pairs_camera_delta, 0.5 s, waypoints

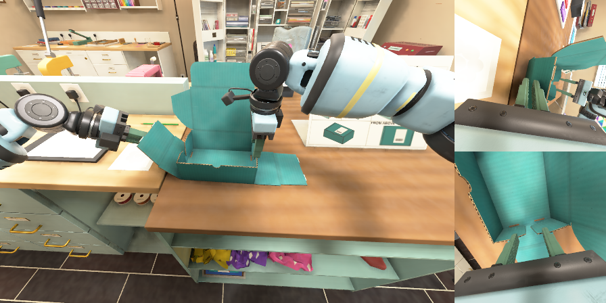R 83 -15 433, 0 69 72, 6 -72 69, 49. L -223 -32 448, 76 22 61, 61 -56 -56, 9. Base. Head 0 42. Camera 1220, 0 -74 -67

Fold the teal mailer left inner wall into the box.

R: position x=+1 y=+10 z=+10 rotation rx=-1.1 ry=+0.1 rz=-0.2 grip=+1 | L: position x=+43 y=-3 z=-5 rotation rx=+5.1 ry=-6.1 rz=-3.7 grip=+41 | base forward=+0 left=+0 turn_left=+0.0 | head pan=+0.1 tilt=+0.0
